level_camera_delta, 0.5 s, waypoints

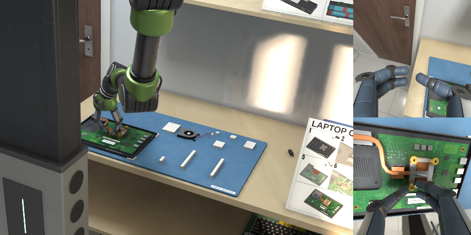R -183 959 1655, 15 99 -5, 95 -16 -26, 14, tips 0 -16 145, 12 15 146, -12 15 146. L -411 702 1785, 16 68 71, 97 2 -24, 12, tips 0 15 129, 12 -14 130, -12 -14 131. Base. Camera 1854, 3 47 88, 100 -7 0

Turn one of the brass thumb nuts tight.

R500500500501500500490t500505500i500494500m500495500 L500500500498500501500t500499500i500500500m500501500 B500500500
